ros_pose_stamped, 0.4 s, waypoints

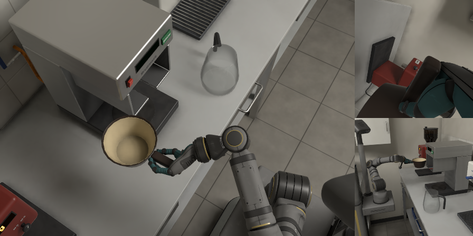R 400 155 277, 93 5 -37, -6 100 0, 17, tips 14 24 104, 18 53 105, 6 54 106. Camera 125 445 1238, 27 -38 -88, -84 -54 -2
pose: {position: {x: 0.3999, y: 0.1554, z: 0.2767}, orientation: {x: -0.024, y: 0.828, z: 0.015, w: 0.561}}
gripper: {position: 0.0173}
thumb: {thumb_x: 0.0139, thumb_y: 0.0236, thumb_z: 0.1042}
index: {index_x: 0.0178, index_y: 0.0533, index_z: 0.1051}
middle: {middle_x: 0.0059, middle_y: 0.0538, middle_z: 0.1061}

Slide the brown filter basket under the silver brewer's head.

pose: {position: {x: 0.3588, y: 0.0820, z: 0.3243}, orientation: {x: -0.062, y: 0.825, z: 0.040, w: 0.560}}
gripper: {position: 0.0023}
thumb: {thumb_x: 0.0180, thumb_y: 0.0619, thumb_z: 0.0828}
index: {index_x: 0.0159, index_y: 0.0262, index_z: 0.0918}
middle: {middle_x: 0.0045, middle_y: 0.0367, middle_z: 0.0979}
